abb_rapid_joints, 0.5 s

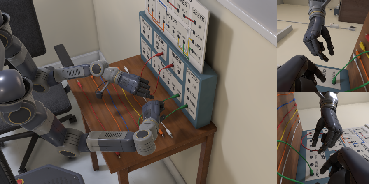R joints -1 28 38 82 61 -94 -121, 576 -214 107, 76 29 -58, -1 90 44, 11, tips 15 29 124, 15 65 125, 6 44 74, -10 40 66, -22 39 60. L joints -3 24 -29 85 46 -32 -78, 574 -108 107, 77 -28 -58, -1 90 -44, 12, tips 15 -28 124, 15 -66 125, 7 -43 74, -10 -41 65, -22 -39 59. Torso joints 527. Base. Camera 137 -1064 1120, 27 67 -69, 91 -41 -3
T_ROB_R: MoveAbsJ [-0.7,28.3,38.5,82.3,61.4,-93.6,-120.8], vmax, fine, tool0;
T_ROB_R: g_MoveTo 10.6;
T_ROB_R: Set_thumb [15.4,28.7,123.9];
T_ROB_R: Set_index [15.5,65.0,125.4];
T_ROB_R: Set_middle [6.2,43.6,74.4];
T_ROB_R: Set_ring [-10.0,40.2,65.9];
T_ROB_R: Set_little [-21.6,38.7,59.8];
T_ROB_L: MoveAbsJ [-3.1,24.1,-28.8,84.9,45.9,-32.4,-78.0], vmax, fine, tool0;
T_ROB_L: g_MoveTo 11.7;
T_ROB_L: Set_thumb [14.5,-27.8,124.0];
T_ROB_L: Set_index [14.9,-65.6,125.4];
T_ROB_L: Set_middle [6.6,-43.4,73.7];
T_ROB_L: Set_ring [-10.1,-40.8,65.3];
T_ROB_L: Set_little [-21.6,-39.3,59.2];
Set_torso [527.0];
Set_base [0.0,0.0,0.0];

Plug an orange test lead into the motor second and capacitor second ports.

T_ROB_R: MoveAbsJ [-1.0,26.3,38.9,84.9,62.7,-94.4,-120.0], vmax, fine, tool0;
T_ROB_R: g_MoveTo 10.7;
T_ROB_R: Set_thumb [15.5,28.7,123.9];
T_ROB_R: Set_index [15.4,65.2,125.4];
T_ROB_R: Set_middle [6.1,43.6,74.4];
T_ROB_R: Set_ring [-10.1,40.4,65.2];
T_ROB_R: Set_little [-21.4,38.7,59.8];
T_ROB_L: MoveAbsJ [-3.3,22.1,-28.8,87.5,43.8,-33.0,-76.6], vmax, fine, tool0;
T_ROB_L: Set_thumb [14.5,-27.9,124.0];
T_ROB_L: Set_index [14.7,-65.2,125.3];
T_ROB_L: Set_middle [6.6,-43.5,73.9];
T_ROB_L: Set_ring [-10.1,-39.9,65.7];
T_ROB_L: Set_little [-21.5,-39.6,59.1];
